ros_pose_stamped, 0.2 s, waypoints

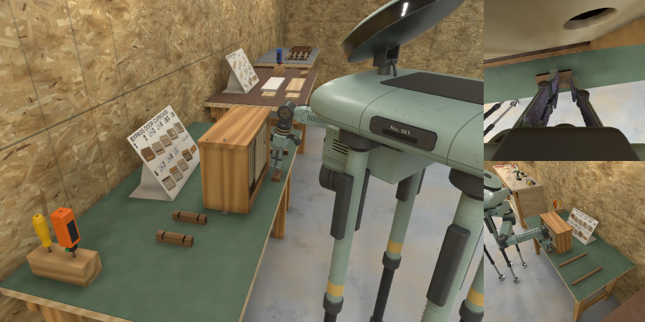R 695 -157 65, 13 7 -99, 49 -87 0, 20. Base. Camera -295 719 731, 74 -51 -45, -58 -82 -2
pose: {position: {x: 0.6953, y: -0.1573, z: 0.0645}, orientation: {x: -0.965, y: -0.250, z: -0.070, w: 0.019}}
gripper: {position: 0.0201}
base: {forward: 0.0000, left: 0.0000, turn_left: 0.000}

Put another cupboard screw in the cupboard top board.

pose: {position: {x: 0.6940, y: -0.1557, z: 0.0553}, orientation: {x: -0.967, y: -0.247, z: -0.067, w: 0.019}}
base: {forward: 0.0000, left: -0.0001, turn_left: 0.000}
